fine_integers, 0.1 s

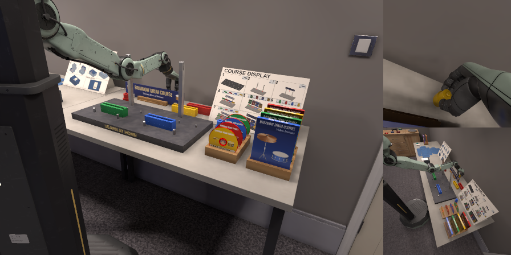R 819 -363 44, 0 0 -100, 72 -69 0, 21, tips 20 34 148, 31 73 150, 8 73 150, -14 48 76. Base. Camera -652 -425 485, 91 -4 -41, -2 -100 4
81895,-36309,4364,28892,12289,-87,2069,2004,3367,14818,3104,7344,15008,774,7349,14983,-1363,4827,7568,0,0,0

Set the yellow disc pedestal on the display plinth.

81864,-36301,5872,28887,12289,-82,599,2113,4998,14386,2958,6472,14760,757,6484,14678,-1364,4836,7269,-9,1,1
